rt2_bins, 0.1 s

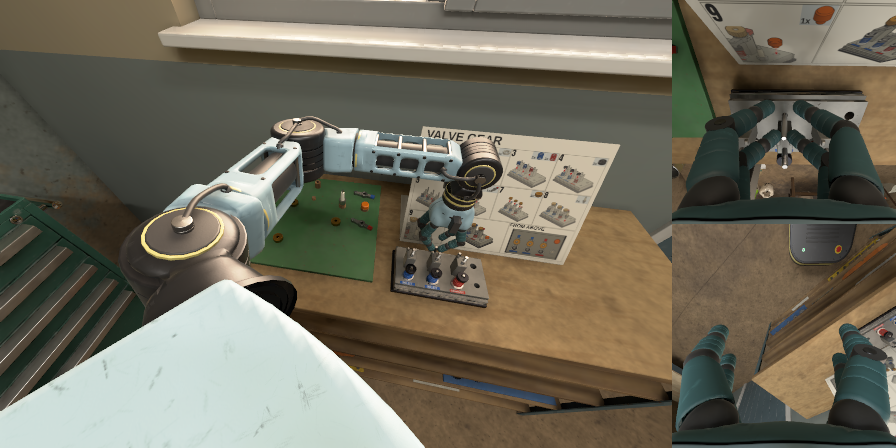R 376 -263 304, 0 0 -100, 0 100 0, 112, tips 19 -66 131, 19 66 131, -19 66 131, -19 -66 131. L 502 176 92, 0 0 -100, 65 -76 0, 18, tips 19 17 132, 19 -17 131, -19 -10 130, -19 11 130. Base. Head 51 50. Camera 102 59 566, 40 50 -77, 78 -63 0

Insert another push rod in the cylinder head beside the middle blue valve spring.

0 128 128 128 128 128 128 0 128 128 128 128 128 128 128 128 128 128 128 128 128 128 127 128 128 128 215 128 128 128 128 128 128 128 128 128 128 128 128 128 128 128 128 128
